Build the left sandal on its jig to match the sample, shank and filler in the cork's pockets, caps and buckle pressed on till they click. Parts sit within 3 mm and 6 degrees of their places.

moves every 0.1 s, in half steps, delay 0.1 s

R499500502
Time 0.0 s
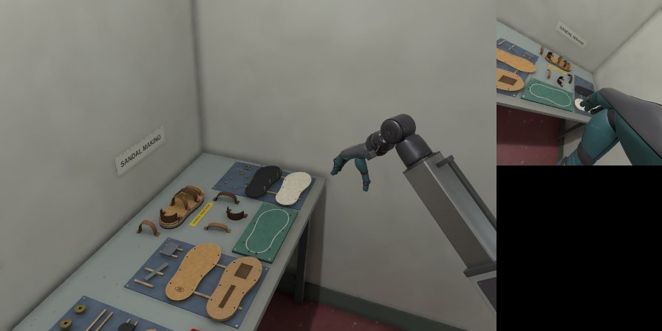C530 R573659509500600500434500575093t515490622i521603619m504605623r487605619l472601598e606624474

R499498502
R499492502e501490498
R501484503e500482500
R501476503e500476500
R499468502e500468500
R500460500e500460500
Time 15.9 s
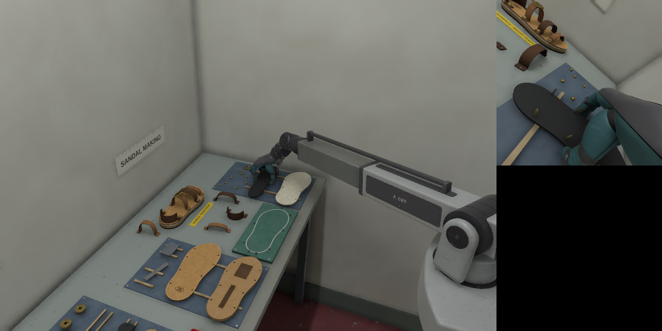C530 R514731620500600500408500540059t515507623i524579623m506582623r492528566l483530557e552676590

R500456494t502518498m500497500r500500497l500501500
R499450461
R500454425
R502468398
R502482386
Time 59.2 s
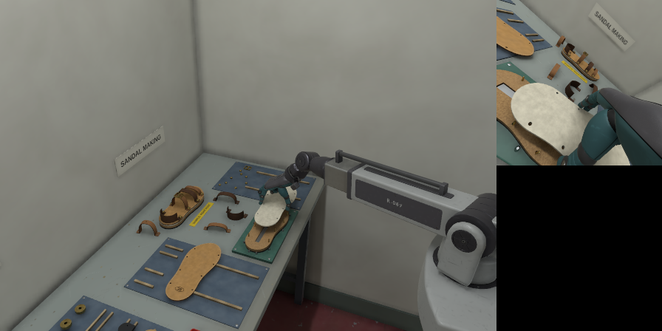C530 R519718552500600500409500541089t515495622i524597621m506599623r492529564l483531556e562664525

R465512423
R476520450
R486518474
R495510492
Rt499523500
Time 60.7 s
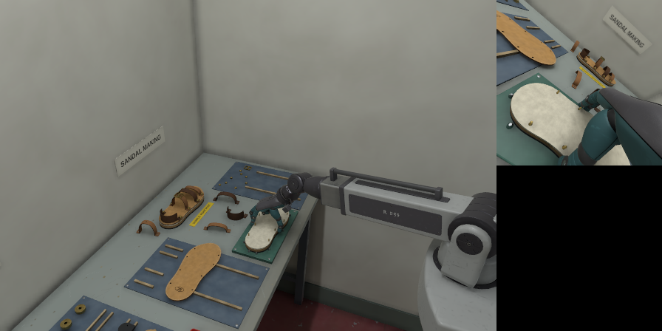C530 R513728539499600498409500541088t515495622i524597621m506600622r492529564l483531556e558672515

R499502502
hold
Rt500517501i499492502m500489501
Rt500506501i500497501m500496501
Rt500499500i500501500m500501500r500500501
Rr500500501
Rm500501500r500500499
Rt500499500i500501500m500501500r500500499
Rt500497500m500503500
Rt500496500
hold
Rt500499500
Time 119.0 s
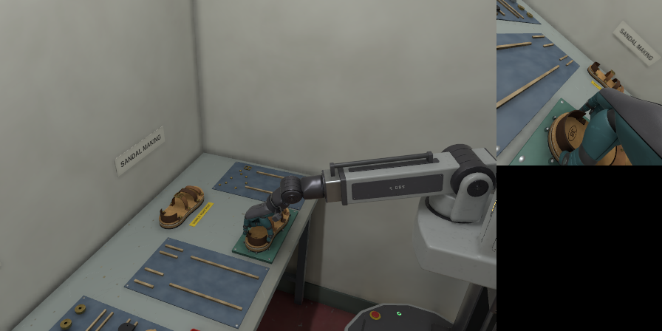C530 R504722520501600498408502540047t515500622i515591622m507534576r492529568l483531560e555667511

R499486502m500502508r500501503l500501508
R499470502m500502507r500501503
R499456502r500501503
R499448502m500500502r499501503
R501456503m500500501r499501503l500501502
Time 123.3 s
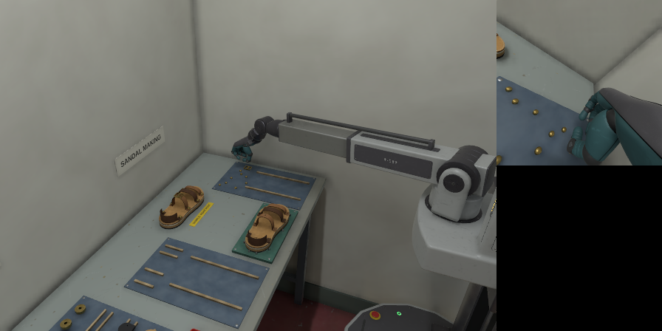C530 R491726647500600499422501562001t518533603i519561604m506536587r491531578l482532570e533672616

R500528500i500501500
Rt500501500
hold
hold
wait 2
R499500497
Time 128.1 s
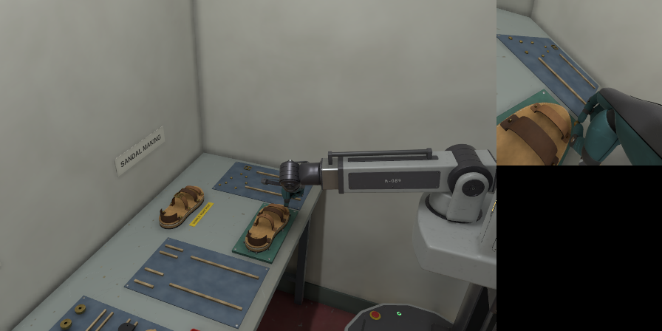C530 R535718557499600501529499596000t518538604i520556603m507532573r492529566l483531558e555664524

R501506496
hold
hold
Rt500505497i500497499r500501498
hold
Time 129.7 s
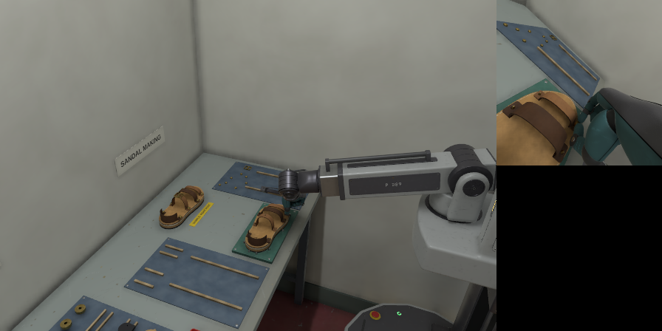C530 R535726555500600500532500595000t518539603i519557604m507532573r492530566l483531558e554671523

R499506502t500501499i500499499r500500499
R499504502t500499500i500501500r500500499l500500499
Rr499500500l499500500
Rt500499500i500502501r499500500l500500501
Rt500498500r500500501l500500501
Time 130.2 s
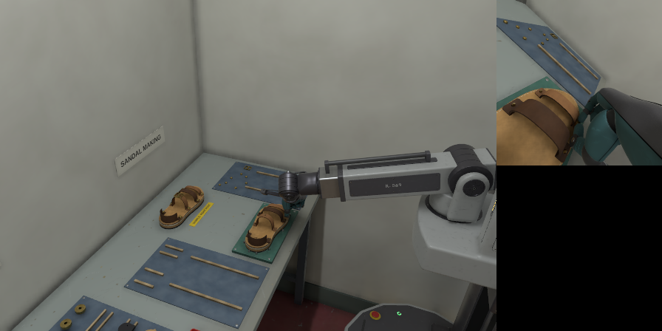C530 R535727555500600500532500595000t518538603i519557603m507532573r492529565l482531558e554671523

Rt500496500i499504501r501500500
Ri499505502l501500500
Rt500498500i499505501r500500499
Rm500501503r499500503l500500502
Rt500500501i500501500r499501505l500500508
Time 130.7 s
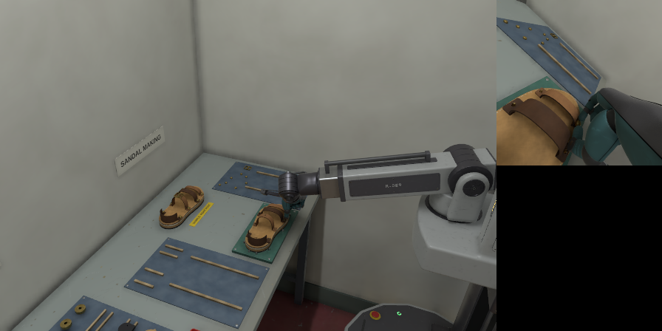C530 R535728555500600500532500595000t518534603i518563605m507532573r492529566l483531558e554672523

Ri500499500m500502510r499501506l500500505
Rm500502507r500502505l500501508
Ri500499499m500502506r500501503l500501506
Rm500502504r500501503
R499496502r499500502l500501504
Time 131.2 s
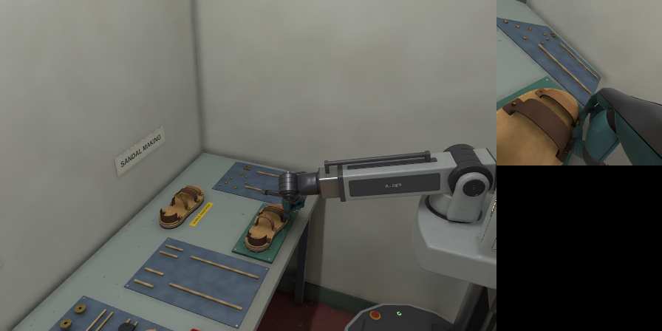C530 R535728555500600500532500595000t518534604i518562605m507535582r492531574l482532567e554672523

R499476502m500501503r500500502
R496456509m499501503
R478454543500498500500r500500501
R457464580500494500500
R445478601500494500500
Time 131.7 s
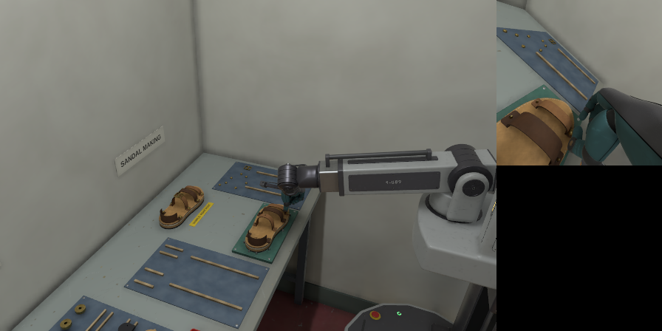C530 R532719561500600499531501595000t518534604i518562604m506536586r492532577l482532570e550664531

R442488611500494500500
R438496614502494501500
R438498615502494501500
R439498616502494501500
R440500614502494501500
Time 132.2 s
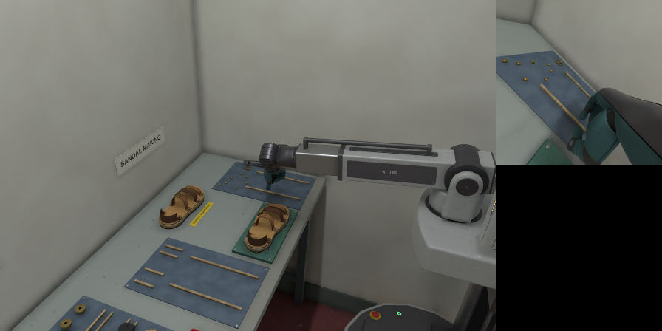C530 R517716592500600499525501597000t518534604i518562604m506536586r491532578l481532570e534663558

R441504612502494501500
R438508614502494501500
R438512614502494501500
R440520610501494503500
R445536601501494503500
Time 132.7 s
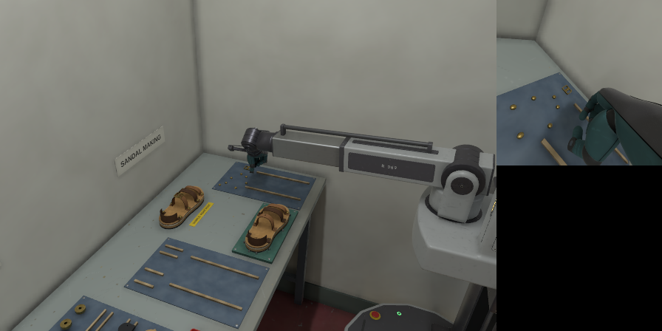C530 R501718624501600499520501598000t518534604i518562604m506536586r491532578l481532570e518665586

R455548586502494501500
R471552553
R486550525502498501500
R495532507
hold
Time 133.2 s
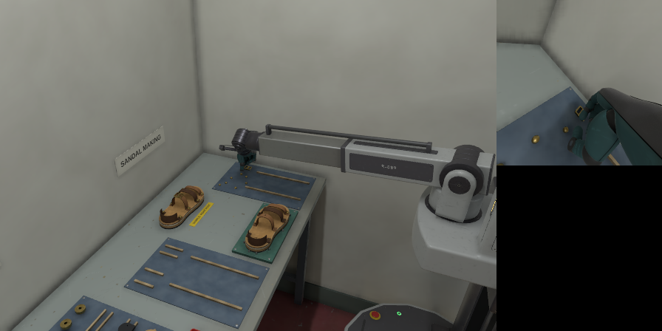C530 R493730640501600499516501599000t518534604i518562604m506536586r491532578l481532570e512676598

hold
hold
hold
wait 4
R495510496500498500500
R492520493
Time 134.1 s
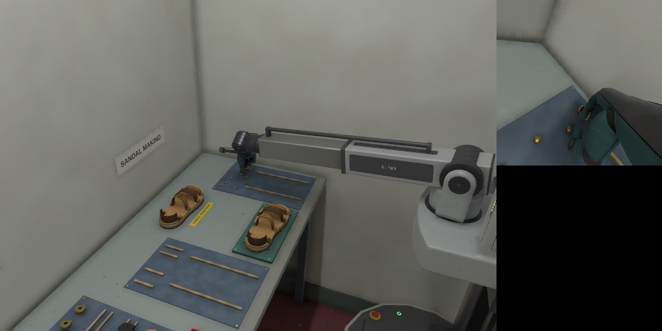C530 R493731640500600500516500599000t518534604i518562604m506536586r491532578l481532570e512676598

R495524496
R498522499t500502500i500499500
R500516500t500505500i501496499
R500510500
Ri501496499
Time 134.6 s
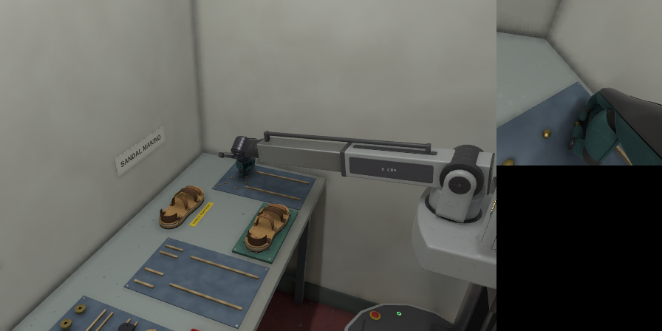C530 R492736638500600500515500599000t518537604i519560604m506536586r491532578l481532570e511681597

Ri500496499
Rt500498499i500499500
Rt500501498i500497499m501499496r500499496l501499497
Rm501498496l502499496
Rt501503498i501496498m500498496r500499496
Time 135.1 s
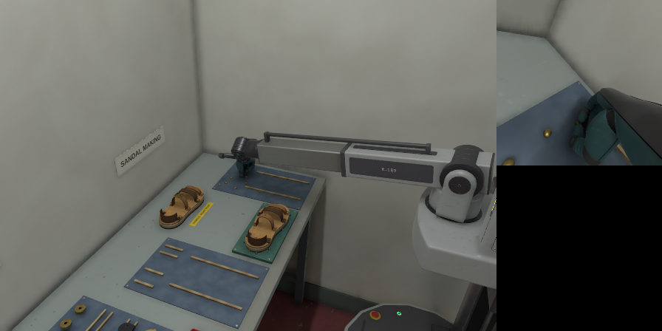C530 R492737638500600500515500599000t517538603i519557603m506536585r491531576l482532569e511681597

Rt501503499m500498496r500499496l502500496
Rt501504499m500498496r500499496l502500496
R499498502t500504499m500499496r500499496
R499488502m500499496r500499496l501499496
R499472502i500496498m500499496r500499496l500500497
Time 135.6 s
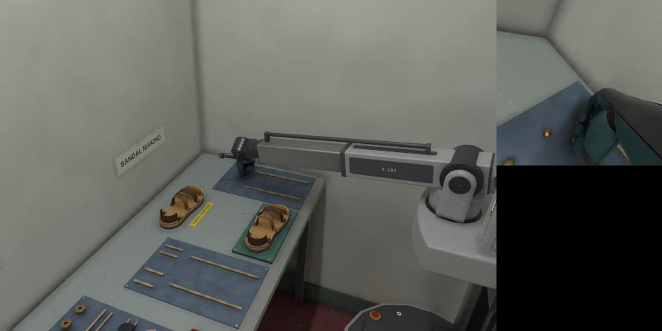C530 R492736639500600500515500599000t518538604i520557603m507533579r492530571l483531563e511680597

R500448500500502500500
R501430496500504500500m500500497r500500496l500500498
R510420478500506500500
R521420456500508500500
R536450426500508500500t500504497m500500498r500500497
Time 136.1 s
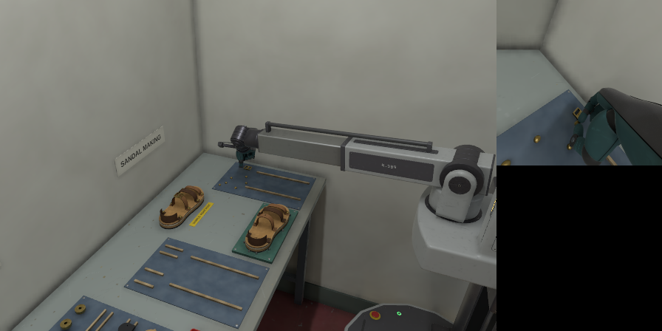C530 R493719635500600500519500598000t518538604i519556603m507533574r492529567l483531559e513664592

R546486400498508499500
R550500389498508499500
R553502387500508500500
R553502387500508500500
R552502389498508499500
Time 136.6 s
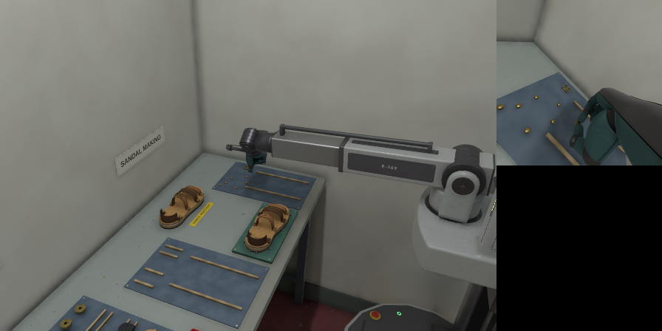C530 R505715607499600501527500596000t518538604i519556603m507533573r492529566l483530558e526662564

R550502389499506497500
R550504389499506497500
R552504389498508499500
R552502389496508499500
R550502389496508499500
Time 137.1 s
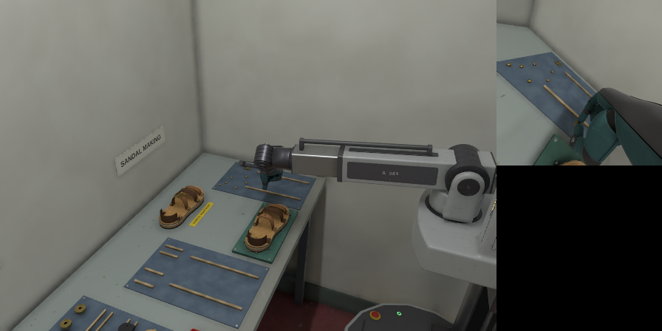C530 R519715575499600501533500594000t518538604i519556603m507533573r492529566l483530558e539661537

R550504389498508499500
R548508394499508497500
R543512407499508497500
R527526440
R512538473496504499500t500505497i500497499
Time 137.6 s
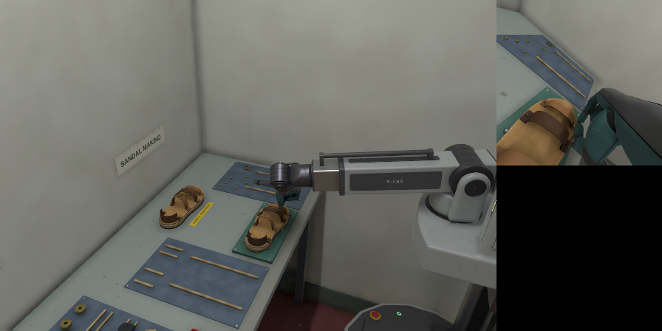C530 R531716547499600501540499592000t518538604i519556603m507533573r492529566l483530558e549664516

R503528493
R500510500
R499502502
hold
hold
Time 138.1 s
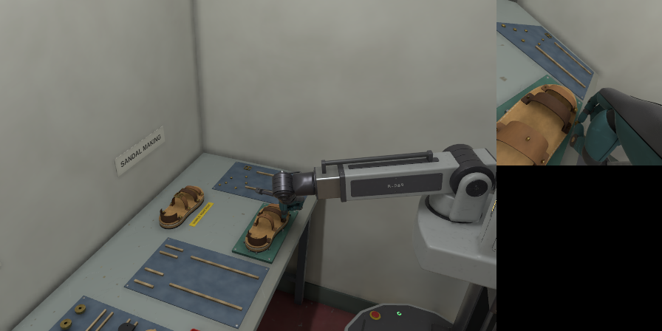C530 R532721545500600500541500591000t517539604i519557604m507533573r492529566l483530558e549666515

hold
hold
R499500504
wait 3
R497518501
R493532502
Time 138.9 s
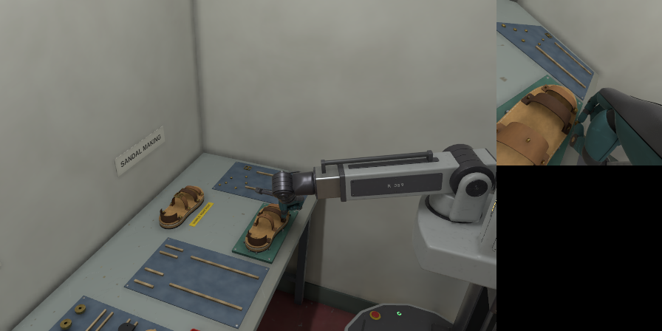C530 R532723545500600499541500591000t517539604i519557604m507533572r492529566l483530558e548668515

R493528502
R497520501t500503498i500497498
R499512502t500501499i500499499r500500499
Rt500499500i500501500r500500501
Rr499500500
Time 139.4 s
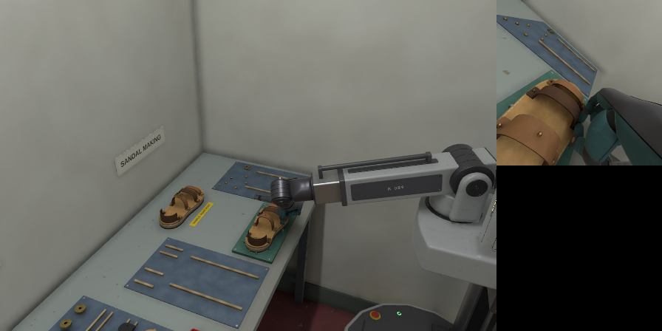C530 R531727545500600500541500591000t517538603i519557603m507533573r492529566l483530558e548672515

Rt500499500r500500499
Rt500498500i500502501r500500499
Rt500496500i499504501
Ri499505501
Rm500500501r500500501
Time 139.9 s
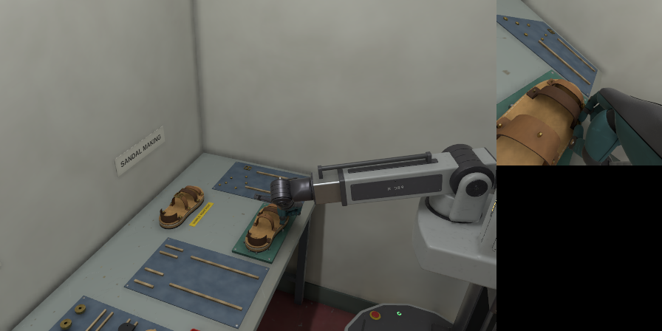C530 R531727545500600499541500591000t517535603i519560604m507533572r492529566l483530558e548672515

Rm500500505r500500504l500500506
Rm500500507r500500506l500500505
Rm500503511r499500506l500500506
Rt500500501l500502507
Rr499501503
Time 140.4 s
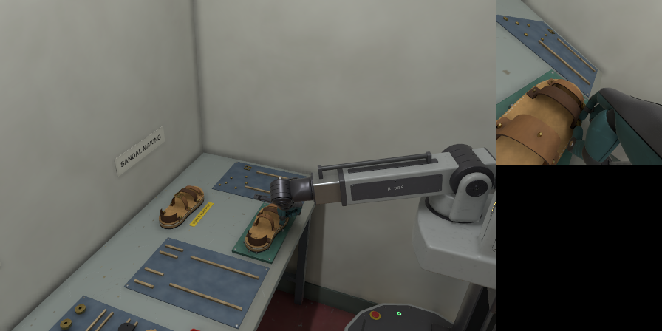C530 R531727545500600499541500591000t517534603i518563605m507534583r492529573l482530565e548672515

Rm499501503r500501503l500502505
R499498502m499501503r500501502l500501502
R499478502r500501502l500501502
R498456506m500501501l500500502
R489446530
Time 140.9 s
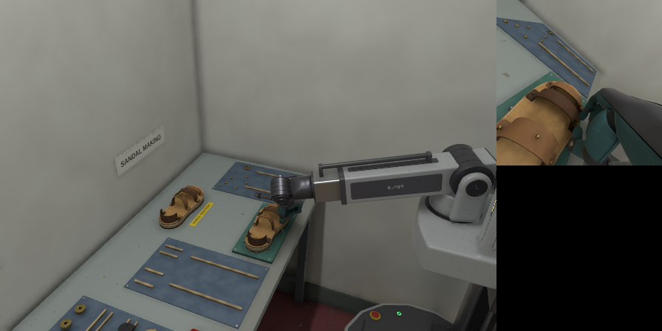C530 R531722545500600499541501591001t517534604i518563605m506536587r491531578l482532569e548667516

R478446558
R466460585
R457478604
R454488611
R456494612502500501500
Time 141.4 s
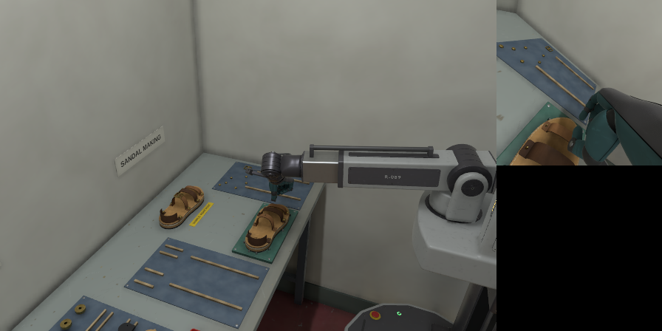C530 R522713568500600499541501591001t517534604i518563605m506536586r491531578l482532570e538660535

R456498612
R454500613
R454500613
R454502611
R455508609
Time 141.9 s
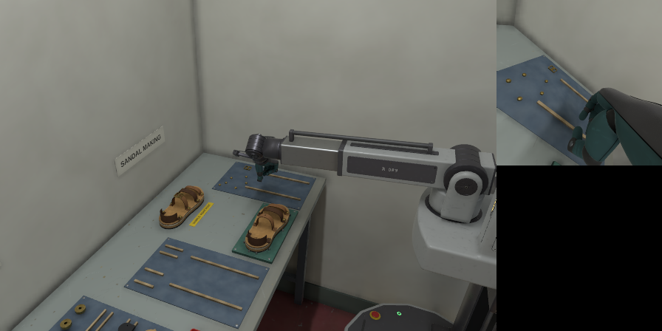C530 R511712599500600499541501591001t517534604i518563605m506536586r491531578l482532570e525660562

R455512609
R455522609
R456532605
R464548589
R472562569
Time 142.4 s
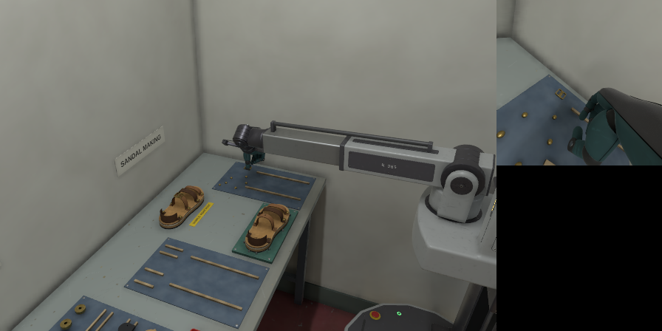C530 R500720628500600499541501591001t517534604i518563605m506536586r491531578l482532570e513666588

R483562541
R493550514
R499530502
hold
hold
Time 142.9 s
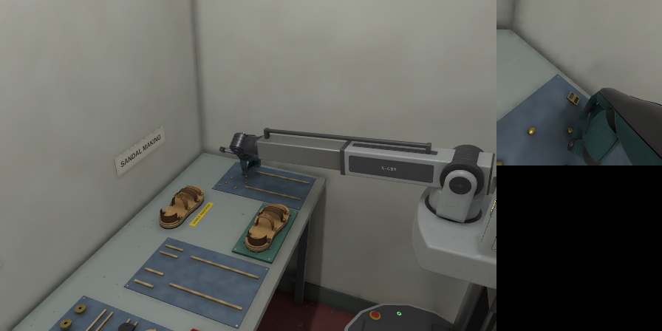C530 R498730633500600499541501591001t517534604i518563605m506536586r491531578l482532570e510675593

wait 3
R500500500
hold
hold
R499510497
R496522494500498500500
R497524497
R498520499t500502500i500498500
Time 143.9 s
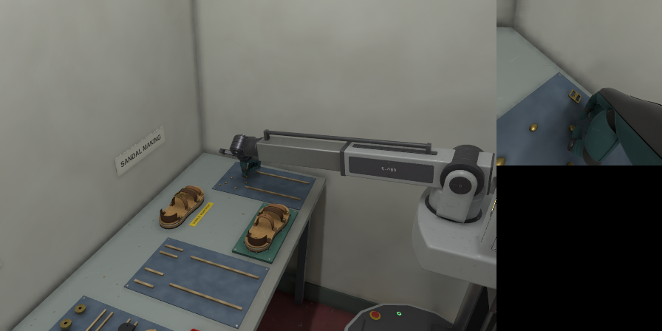C530 R497734632500600500540500592001t517534604i518563605m506536586r491531578l482532570e510679592

R500516500t500505500i501495499
R500512500
Ri501495499
Rt500499500i500498500
Rt500499499i500498499m500500499r500500499l501500500
